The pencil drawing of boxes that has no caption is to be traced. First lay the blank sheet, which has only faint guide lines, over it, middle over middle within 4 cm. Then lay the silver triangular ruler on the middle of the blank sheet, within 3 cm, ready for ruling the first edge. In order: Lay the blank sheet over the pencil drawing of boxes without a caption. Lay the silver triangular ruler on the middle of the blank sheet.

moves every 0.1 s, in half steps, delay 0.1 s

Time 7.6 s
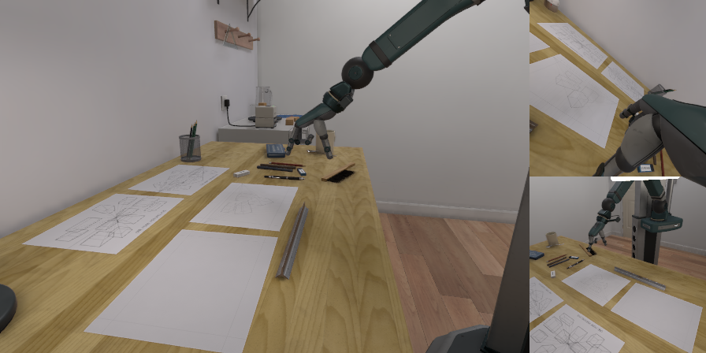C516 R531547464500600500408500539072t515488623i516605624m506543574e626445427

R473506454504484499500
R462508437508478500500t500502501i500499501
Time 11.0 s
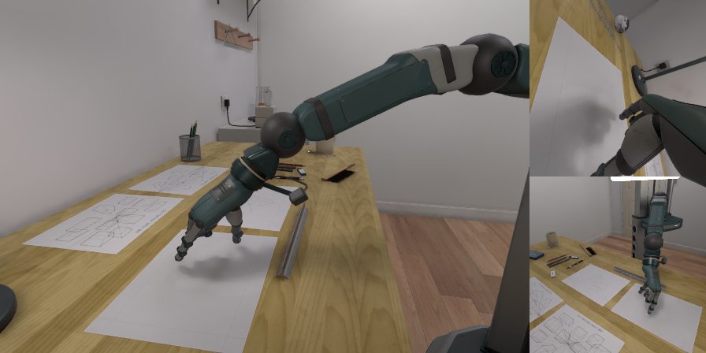C516 R476570379478593530418499443067t515491624i515602624m506543574e593494394

R500520500
R500518500t500502501
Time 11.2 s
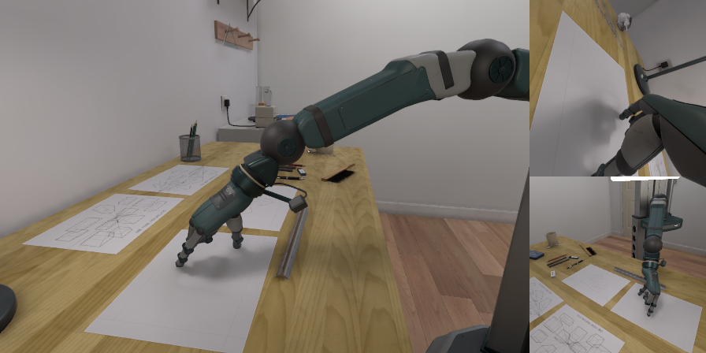C516 R476573379478593530418499443068t515490623i515602624m506543574e593495394

Rt502502501
Rt503503501
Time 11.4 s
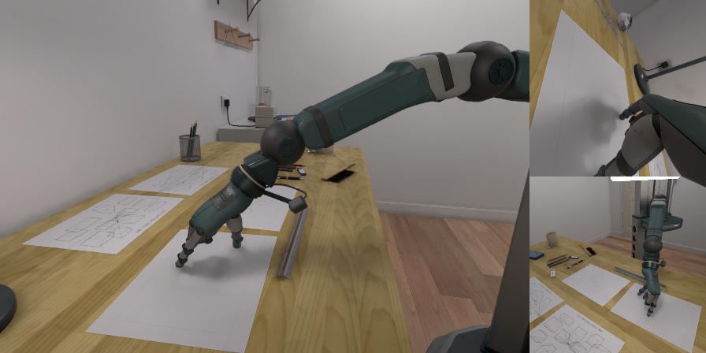C516 R476573379478593531418499443068t513489623i515602624m506543574e592496394

hold
R500516498500500502500t504503501i501500500
R500512498
